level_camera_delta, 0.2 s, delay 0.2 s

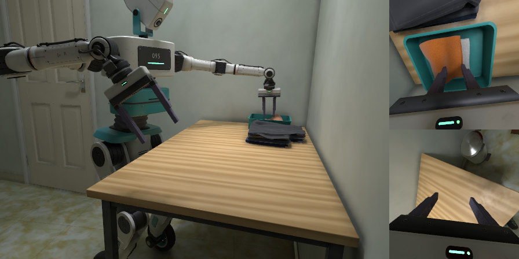R -99 160 712, 56 83 -4, -83 56 6, 100. L 469 258 1593, 10 99 10, -95 6 30, 45. Base. Camera 1120, 0 22 98, 100 -2 0

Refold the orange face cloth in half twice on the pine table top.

L516482498502500498516 B500500500
